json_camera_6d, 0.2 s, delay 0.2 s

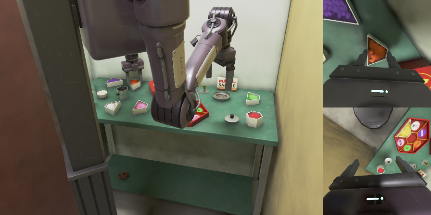R 195 -93 925, 5 87 50, -39 -44 81, 110. L -147 -142 1465, 6 86 50, 92 -24 32, 56. Base. Camera 642, -5 -86 -50
{"right": {"position": [0.195, -0.093, 0.925], "rotation": [-0.919, 0.238, -0.315, -0.391, -0.442, 0.807], "gripper": 0.110}, "left": {"position": [-0.147, -0.142, 1.465], "rotation": [-0.395, -0.442, 0.805, 0.917, -0.242, 0.316], "gripper": 0.056}, "base": [0.000, 0.000, 0.000]}

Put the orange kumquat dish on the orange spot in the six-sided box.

{"right": {"position": [0.194, -0.093, 0.924], "rotation": [-0.919, 0.239, -0.314, -0.391, -0.443, 0.807], "gripper": 0.110}, "left": {"position": [-0.111, -0.166, 1.410], "rotation": [-0.063, -0.497, 0.865, 0.996, -0.080, 0.027], "gripper": 0.052}, "base": [0.000, 0.000, 0.000]}
